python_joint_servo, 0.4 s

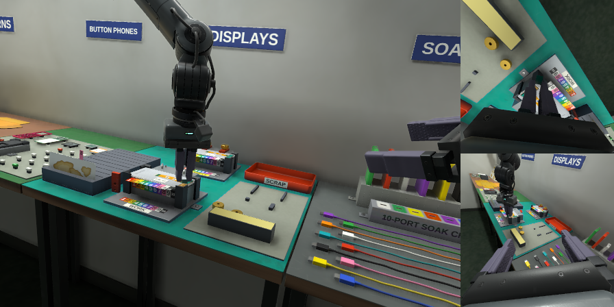R joints -66 48 -24 143 9 6 154, 173 -89 249, 69 68 -26, 72 -58 38, 94. L joints 91 51 -140 125 -46 -34 -172, 303 288 94, 12 7 -99, -55 83 -1, 11. Torso joints 592. Base. Camera -270 28 316, 93 26 -25, 29 -95 10
right.servo_j([-1.157, 0.843, -0.427, 2.502, 0.159, 0.113, 2.686])
right.gripper.move(0.094)
left.servo_j([1.583, 0.882, -2.450, 2.183, -0.806, -0.587, -3.009])
left.gripper.move(0.011)
torso.move(0.592)
base.move(0.000, 0.000, 0.000)

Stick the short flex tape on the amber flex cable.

right.servo_j([-1.160, 0.845, -0.426, 2.507, 0.160, 0.110, 2.685])
left.servo_j([1.674, 0.806, -2.569, 2.187, -0.738, -0.562, -3.011])
left.gripper.move(0.010)
torso.move(0.590)
